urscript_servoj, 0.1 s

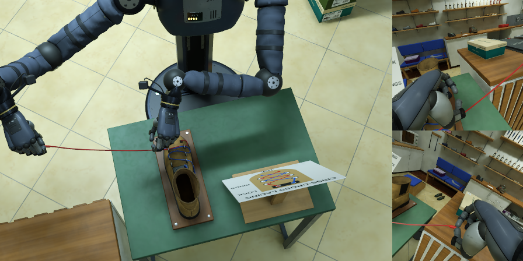R joints 36 60 16 81 82 -92 -16, 523 -518 314, 18 29 -94, 94 23 26, 0, tips 17 37 107, 19 53 109, 7 45 64, -10 43 57, -22 41 52. L joints 58 -4 -79 98 4 -83 103, 494 -219 162, 26 -50 -82, -96 -11 -24, 5, tips 18 -32 107, 18 -62 108, 7 -44 74, -10 -40 66, -21 -39 59. Torso joints 704. Base. Camera 1085 -153 1589, -40 5 -92, 14 99 -1
servoj([0.6260, 1.0402, 0.2837, 1.4211, 1.4299, -1.5995, -0.2863]) # right
rq_move(255) # right
set_thumb([0.017, 0.037, 0.107]) # right
set_index([0.019, 0.053, 0.109]) # right
set_middle([0.007, 0.045, 0.064]) # right
set_ring([-0.010, 0.043, 0.057]) # right
set_little([-0.022, 0.041, 0.052]) # right
servoj([1.0098, -0.0708, -1.3730, 1.7175, 0.0654, -1.4502, 1.8016]) # left
rq_move(241) # left
set_thumb([0.018, -0.032, 0.107]) # left
set_index([0.018, -0.062, 0.108]) # left
set_middle([0.007, -0.044, 0.074]) # left
set_ring([-0.010, -0.040, 0.066]) # left
set_little([-0.021, -0.039, 0.059]) # left
set_torso([0.704])
set_base([0.000, 0.000, 0.0000])

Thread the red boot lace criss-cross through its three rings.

servoj([0.7013, 1.0626, 0.2445, 1.3407, 1.4398, -1.6151, -0.3265]) # right
set_thumb([0.018, 0.045, 0.103]) # right
set_index([0.021, 0.046, 0.104]) # right
set_middle([0.007, 0.045, 0.063]) # right
set_ring([-0.010, 0.044, 0.056]) # right
set_little([-0.022, 0.042, 0.051]) # right
servoj([1.0424, -0.0798, -1.3825, 1.6954, 0.1049, -1.4347, 1.8357]) # left
set_thumb([0.017, -0.033, 0.107]) # left
set_index([0.018, -0.061, 0.108]) # left
set_ring([-0.010, -0.041, 0.065]) # left
set_little([-0.021, -0.039, 0.060]) # left
set_torso([0.703])
set_base([0.000, 0.000, -0.0003])
